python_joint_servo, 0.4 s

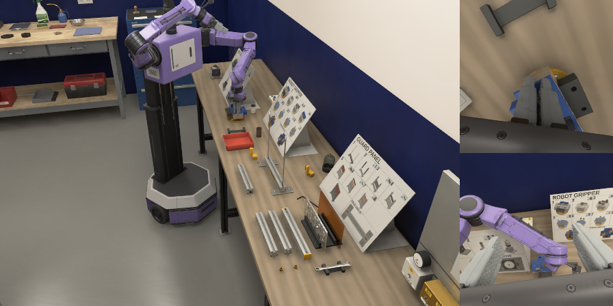R joints 130 39 101 116 86 69 18, 389 48 560, 47 67 -57, 82 -57 0, 94. L joints 89 32 72 103 60 86 -33, 456 83 84, 0 0 -100, -98 -18 0, 8. Torso joints 815. Base. Camera 1741 -1558 1138, -53 65 -54, 78 63 -2
right.servo_j([2.270, 0.686, 1.758, 2.033, 1.506, 1.200, 0.309])
right.gripper.move(0.094)
left.servo_j([1.552, 0.560, 1.260, 1.802, 1.040, 1.504, -0.570])
left.gripper.move(0.008)
torso.move(0.815)
base.move(0.000, 0.000, 0.000)

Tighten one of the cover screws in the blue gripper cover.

right.servo_j([2.268, 0.687, 1.756, 2.037, 1.504, 1.197, 0.312])
left.servo_j([1.647, 0.551, 1.146, 1.841, 1.135, 1.404, -1.672])
left.gripper.move(0.000)
torso.move(0.817)
